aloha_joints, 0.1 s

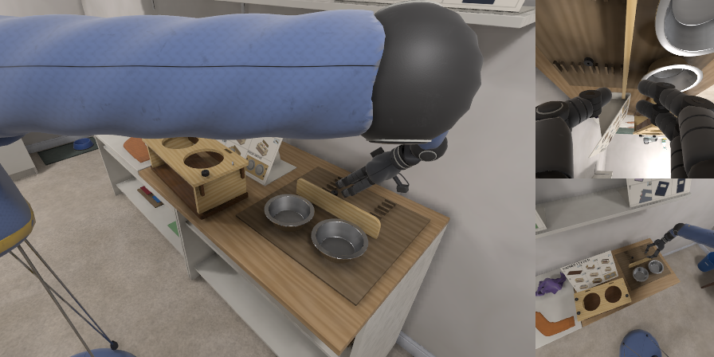R joints 99 64 -124 74 -44 48 -57, 813 -563 162, 12 66 -74, -98 19 1, 34, tips 0 -29 176, 15 27 178, -15 27 178. Torso joints 784. Base. Camera 55 -794 685, 68 48 -56, 57 -82 0
[1.737, 1.116, -2.170, 1.289, -0.775, 0.843, -0.989, 0.22, 0.000, -0.029, 0.176, 0.015, 0.027, 0.178, -0.015, 0.027, 0.178, 0.784, 0.000, 0.000, 0.000]

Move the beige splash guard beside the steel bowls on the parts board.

[1.721, 1.113, -2.162, 1.285, -0.769, 0.840, -0.992, 0.24, 0.000, -0.030, 0.176, 0.015, 0.028, 0.178, -0.015, 0.028, 0.178, 0.783, 0.000, 0.000, 0.001]
